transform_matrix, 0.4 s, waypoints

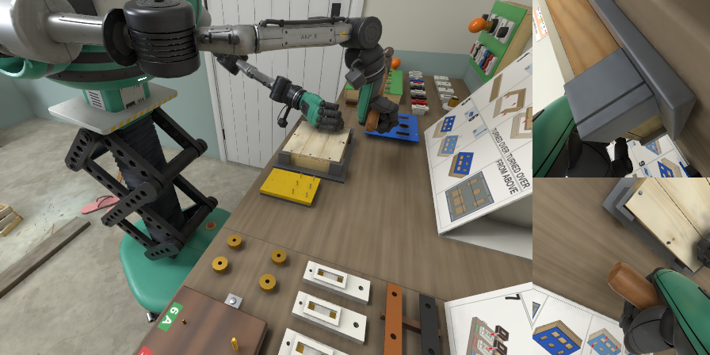R 720 81 920, 88 14 -45, -47 20 -86, 0, tips 19 64 98, 21 41 63, 5 39 64, -10 36 60, -21 33 59. L 596 184 863, 95 27 -16, -27 96 4, 0, tips 18 -40 106, 19 -51 108, 7 -43 70, -10 -41 62, -21 -39 56. Base. Camera 645 -493 1185, -31 72 -62, 92 38 -2
right matrix: 0.026 -0.473 0.881 0.720 -0.971 0.198 0.135 0.081 -0.238 -0.858 -0.454 0.920; gripper: 0.000; thumb: 0.019 0.064 0.098; index: 0.021 0.041 0.063; middle: 0.005 0.039 0.064; ring: -0.010 0.036 0.060; little: -0.021 0.033 0.059
left matrix: -0.168 -0.268 0.949 0.596 -0.001 0.962 0.271 0.184 -0.986 0.045 -0.162 0.863; gripper: 0.000; thumb: 0.018 -0.040 0.106; index: 0.019 -0.051 0.108; middle: 0.007 -0.043 0.070; ring: -0.010 -0.041 0.062; little: -0.021 -0.039 0.056
base: 0.000 0.000 0.000

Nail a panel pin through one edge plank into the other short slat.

right matrix: 0.024 -0.482 0.876 0.720 -0.965 0.217 0.146 0.081 -0.260 -0.849 -0.460 0.920; thumb: 0.026 0.080 0.073; index: 0.021 0.038 0.062; middle: 0.006 0.038 0.063; ring: -0.011 0.038 0.054; little: -0.020 0.035 0.052
left matrix: -0.168 -0.267 0.949 0.596 -0.001 0.963 0.271 0.184 -0.986 0.044 -0.162 0.856; thumb: 0.018 -0.041 0.106; index: 0.019 -0.049 0.107; middle: 0.006 -0.043 0.071; little: -0.021 -0.039 0.057
